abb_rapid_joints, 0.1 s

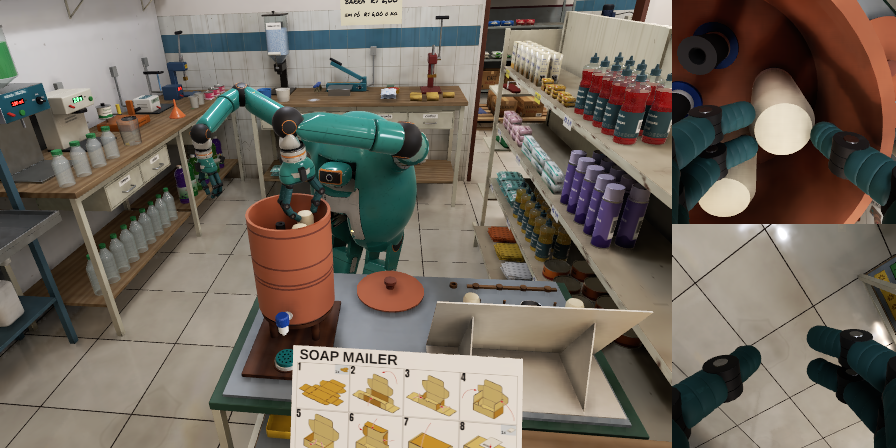R joints 78 116 -79 120 104 -74 -69, 308 -474 980, 0 0 -100, 2 100 0, 28, tips 0 -23 145, 12 22 146, -12 22 147. L joints 115 53 -78 69 -69 109 -162, 513 195 1165, -11 3 -99, -90 42 11, 33, tips 0 25 145, 12 -26 146, -12 -24 146. Torso joints 478. Base. Camera 1266 884 1666, -70 -54 -47, -60 80 -4
T_ROB_R: MoveAbsJ [77.6,116.3,-79.0,119.5,104.0,-73.5,-69.1], vmax, fine, tool0;
T_ROB_R: g_MoveTo 27.9;
T_ROB_R: Set_thumb [0.0,-23.0,145.1];
T_ROB_R: Set_index [11.5,22.1,146.4];
T_ROB_R: Set_middle [-11.5,21.9,146.7];
T_ROB_L: MoveAbsJ [114.6,53.5,-77.9,68.7,-68.8,109.1,-162.0], vmax, fine, tool0;
T_ROB_L: g_MoveTo 32.8;
T_ROB_L: Set_thumb [0.0,25.2,144.8];
T_ROB_L: Set_index [11.5,-25.5,146.3];
T_ROB_L: Set_middle [-11.5,-23.9,145.7];
Set_torso [478.0];
Set_base [0.0,0.0,0.0];

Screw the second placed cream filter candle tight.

T_ROB_R: MoveAbsJ [77.4,116.1,-79.2,119.4,103.9,-73.5,-69.0], vmax, fine, tool0;
T_ROB_R: g_MoveTo 28.2;
T_ROB_R: Set_thumb [0.0,-23.2,145.0];
T_ROB_R: Set_index [11.5,22.2,146.4];
T_ROB_R: Set_middle [-11.5,22.3,146.7];
T_ROB_L: MoveAbsJ [116.9,53.4,-82.7,68.0,-65.8,107.2,-138.9], vmax, fine, tool0;
T_ROB_L: g_MoveTo 35.4;
T_ROB_L: Set_thumb [0.0,26.0,144.6];
T_ROB_L: Set_index [11.5,-26.6,146.3];
T_ROB_L: Set_middle [-11.5,-24.8,145.6];
Set_torso [479.1];
